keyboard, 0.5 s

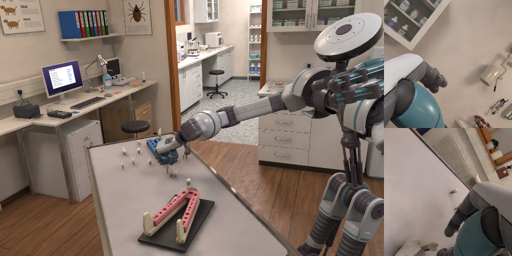R -156 676 1430, -6 89 45, -98 -13 13, 11, tips 22 36 153, 23 80 155, 9 54 93. L 250 142 595, -97 22 11, 15 17 97, 119, tips 21 14 152, 30 -130 154, 6 -130 154. Base. Camera 740, -2 33 94, 100 5 0

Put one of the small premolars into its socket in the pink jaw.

R> f26 w1 x5 thumb 0 5 0 index 0 -4 0
